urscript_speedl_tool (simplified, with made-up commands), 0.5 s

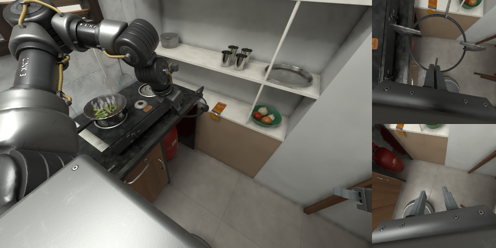R 446 420 137, 6 86 50, 99 0 -11, 39. L -37 381 456, 28 90 32, 76 0 -65, 3. Base. Head 32 47. Camera 694, 0 73 69, 100 0 0

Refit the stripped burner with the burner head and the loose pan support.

right: speedl(in_tool([0.001, 0.000, 0.000, 0.00, 0.00, 0.00]), a=5)
right: rq_move(164)
left: speedl(in_tool([-0.001, -0.001, 0.000, 0.00, 0.00, 0.00]), a=5)
left: rq_move(255)
set_base([0.166, 0.024, 0.594])
set_head([0.00, 0.00])
